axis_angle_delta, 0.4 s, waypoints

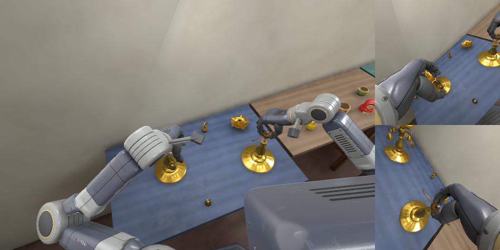R 473 -224 195, 2 1 -100, 82 58 2, 21, tips 15 29 124, 24 64 125, 6 65 125, -10 43 56, -22 42 51. L 413 118 303, -3 -18 -98, -99 17 0, 44, tips 15 -17 124, 23 -76 125, 7 -77 125, -10 -40 66, -21 -39 60. Base. Camera 67 128 842, 63 -7 -77, -21 -97 -8

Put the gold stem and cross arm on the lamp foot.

right position: 0.0 0.0 -3.8; rotation: 0.02 -0.76 -0.65 0.1; gripper: 0.6; thumb: 0.2 2.7 -1.0; index: -0.2 -1.4 -0.5; middle: -0.1 -1.7 -0.8; ring: 0.0 -0.1 0.0; little: 0.0 0.0 0.0
left position: 0.0 0.0 0.0; thumb: 0.0 0.0 0.0; index: 0.0 0.0 0.0; ring: 0.0 0.0 0.0; little: 0.0 0.0 0.0
base: 0.0 0.0 0.0
